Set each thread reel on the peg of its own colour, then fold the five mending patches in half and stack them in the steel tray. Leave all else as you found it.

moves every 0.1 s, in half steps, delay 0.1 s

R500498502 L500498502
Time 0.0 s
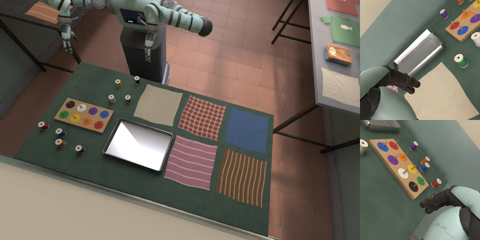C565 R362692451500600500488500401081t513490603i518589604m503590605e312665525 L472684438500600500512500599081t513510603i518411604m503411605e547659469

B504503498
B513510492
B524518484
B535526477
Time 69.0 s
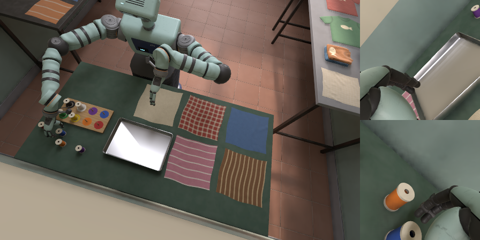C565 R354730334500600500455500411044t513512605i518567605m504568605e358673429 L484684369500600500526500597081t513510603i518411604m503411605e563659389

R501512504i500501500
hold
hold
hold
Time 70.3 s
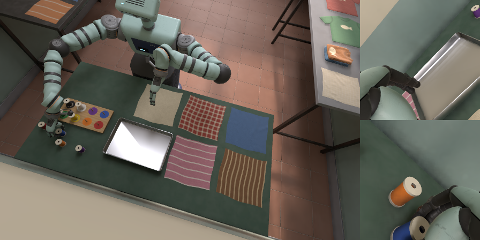C565 R354733335500600500455500411027t513518605i518558605m504558605e358675429 L484684369500600500526500597081t513510603i518411604m503411605e563659389

Rt501512497i500495498m500498498
Rt501518496i500492497m500496498
Ri499491497m500495498
Ri499490497m500494498
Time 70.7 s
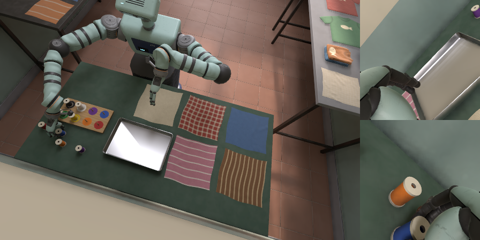C565 R354733335500600500455500411024t513520604i518557605m504558605e358675429 L484684369500600500526500597081t513510603i518411604m503411605e563659389

hold
Rt502516496
hold
hold
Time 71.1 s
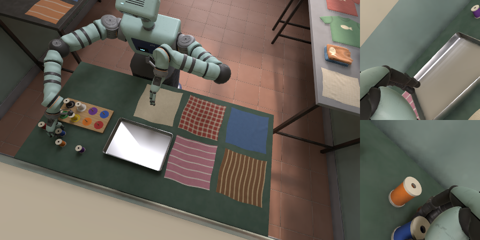C565 R354733335500600500455500411024t513520604i517556605m503557605e358675429 L484684369500600500526500597081t513510603i518411604m503411605e563659389

R502480502
R502462502
R505452505
R507450507
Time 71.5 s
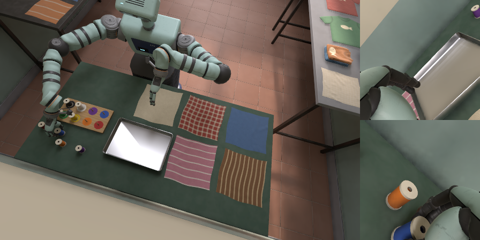C565 R354730334500600500455500411024t513520604i517556605m503557605e358673429 L484684369500600500526500597081t513510603i518411604m503411605e563659389

R509448509
R516446512500498500500
R542444526500494500500
R567448542500492500500
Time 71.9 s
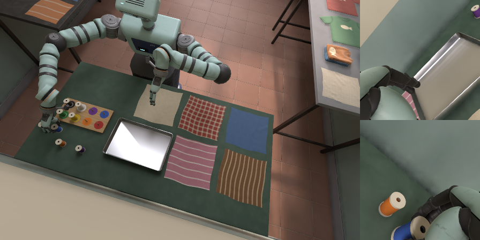C565 R357719336500600500455500410024t513520604i517556605m503557605e357667431 L484684369500600500526500597081t513510603i518411604m503411605e563659389

R581464552500490500500
R589480555500490500500
R594492557502490498500
R594500557502490498500
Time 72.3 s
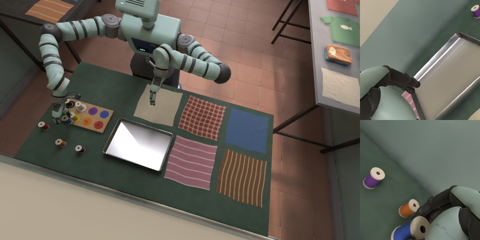C565 R373711346499600499462498408024t513520604i517556605m503557605e354659438 L484684369500600500526500597081t513510603i518411604m503411605e563659389

R589504555502490500500
R583504550502490500500
R571506544502492498500
R558510538502494498500
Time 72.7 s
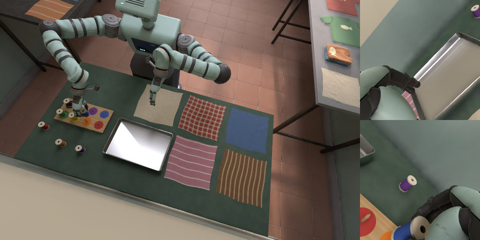C565 R393712357499600499469499405024t513520604i517556605m503557605e354657439 L484684369500600500526500597081t513510603i518411604m503411605e563659389

R547516529502494500500
R538522525500494500500
R529522520
R523520517502498498500
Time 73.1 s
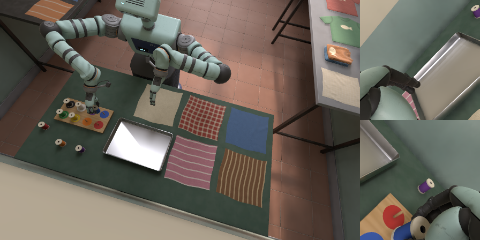C565 R404716364499600499473499404024t513520604i517556605m503557605e356657437 L485684369500600500526500597081t513510603i518411604m503411605e563659389

R514512510t500516496
hold
hold
hold
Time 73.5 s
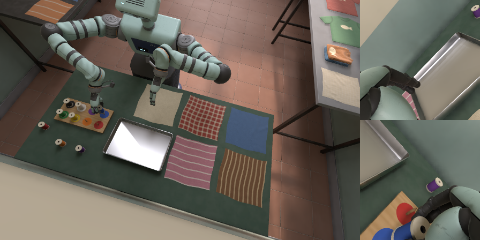C565 R407719366500600500474500403024t512520604i517556605m503557605e356658436 L484684369500600500526500597081t513510603i518411604m503411605e563659389

hold
R500498502
R500502502
R498506502
R498508502
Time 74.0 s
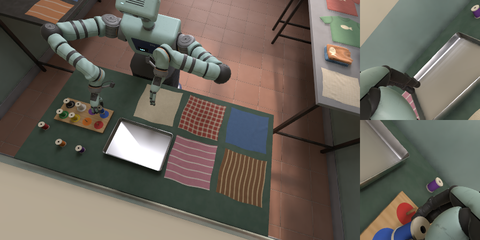C565 R407720365500600500474500403024t512520604i517556605m503557605e356658436 L485684369500600500526500597081t513510603i518411604m503411605e563659389

R501508504
R501508504
R500508502
R500508502
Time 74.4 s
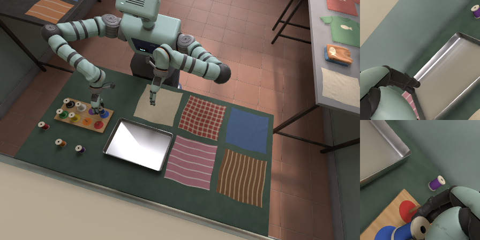C565 R407722366500600500474500403024t512520604i517556605m503557605e356660435 L485684369500600500526500597081t513510603i518411604m503411605e563659389

R500508502
R500508502
R500506502
R500508502t502516496
